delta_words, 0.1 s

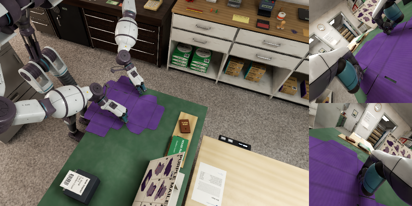R -155 1021 612, 22 96 -14, 83 -26 -49, 0, tips 29 54 100, 27 55 152, 9 54 93. L -64 1022 837, 28 95 -12, -58 27 77, 0, tips 30 -54 100, 26 -60 154, 8 -55 94. Base. Camera 1879, 2 81 59, 100 -3 0

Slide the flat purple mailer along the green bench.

R right 6 down 6 away 34 tipleft 1t501500499i500498499m499500501 L right 5 down 3 away 35 ccw 1t500499499i500499500m500500500 B500500500
